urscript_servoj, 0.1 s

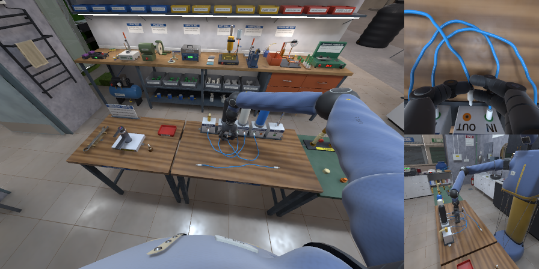R joints 82 29 -106 84 -69 -8 61, 834 -163 56, 4 0 -100, 11 99 0, 0, tips 0 -14 159, 15 5 161, -15 13 160. Torso joints 844. Base. Camera 138 -2 858, 67 3 -74, 4 -100 0
servoj([1.4298, 0.5088, -1.8435, 1.4634, -1.1964, -0.1318, 1.0645])
rq_move(254)
set_thumb([0.000, -0.014, 0.159])
set_index([0.015, 0.005, 0.161])
set_middle([-0.015, 0.013, 0.160])
set_torso([0.844])
set_base([0.000, 0.000, 0.0000])

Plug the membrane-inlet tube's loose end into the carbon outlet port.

servoj([1.4160, 0.5004, -1.8294, 1.4161, -1.1903, -0.1429, 1.1219])
rq_move(255)
set_thumb([0.000, 0.009, 0.142])
set_index([0.015, -0.014, 0.148])
set_middle([-0.015, -0.007, 0.149])
set_base([0.000, 0.000, -0.0003])
